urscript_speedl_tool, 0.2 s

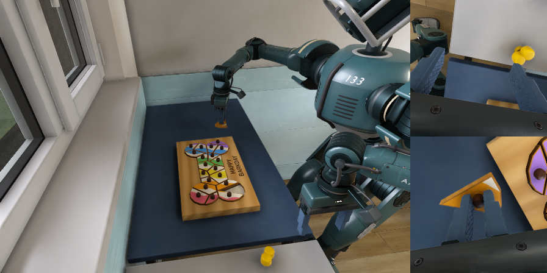R 53 562 987, 0 100 0, -21 0 -98, 14. L 245 502 381, 0 100 0, -99 0 -13, 80. Base. Camera 656, -2 55 84, 100 4 0

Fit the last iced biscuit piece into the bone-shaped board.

speedl(in_tool([0.061, 0.277, 0.000, 0.02, 0.00, -1.53]), a=5) # right
rq_move(229) # right
speedl(in_tool([0.000, 0.000, 0.000, 0.00, 0.00, 0.00]), a=5) # left
rq_move(69) # left
set_base([0.000, 0.000, 0.00])
